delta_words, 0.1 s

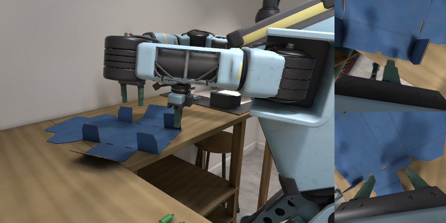R -145 262 986, 0 100 -4, -78 3 63, 86. L 37 305 832, -7 100 6, 37 -3 93, 0. Base. Camera 359, 0 30 96, 100 0 0

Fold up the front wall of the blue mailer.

R left 29 down 22 away 14 tipaway 2 ccw 13 tipleft 1 L right 24 down 16 away 31 tipleft 5 open 1 B500500500
